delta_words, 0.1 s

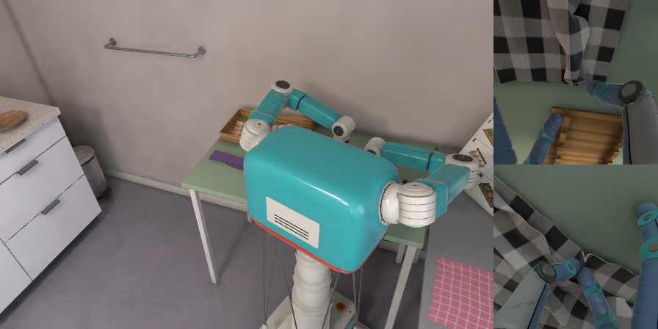R 405 1073 1124, 4 100 5, -81 0 59, 0, tips 0 -3 123, 75 0 122, 0 8 124, -75 0 122. L 289 1028 1197, -4 100 -4, 55 -1 -83, 39, tips 0 23 123, 99 0 106, 0 -30 123, -96 0 108. Base. Camera 1095, -6 62 78, 100 9 0

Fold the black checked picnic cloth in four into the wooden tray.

Rt500522484i501500500m500468475r500500500 L left 7 up 5 away 11 tipaway 1 cw 5 tipright 1 open 1t500500500i499500501m500499500r500500500 B500500500
